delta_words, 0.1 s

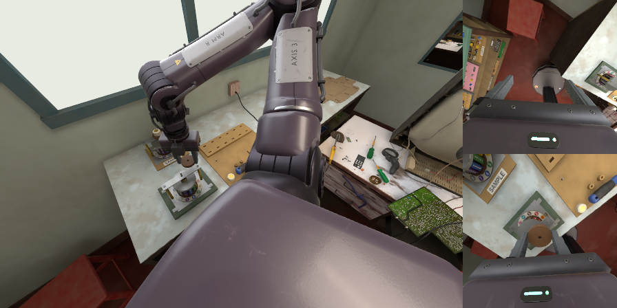R -154 435 331, 1 100 0, 100 -1 1, 48. L -474 276 -41, 0 100 0, 45 0 89, 110. Base. Head -63 50. Camera 611, 0 77 64, 100 0 0

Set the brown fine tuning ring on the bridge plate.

R left 23 down 2 near 25 tipaway 0 close 6 L right 0 tipaway 0 B500500500 E500500
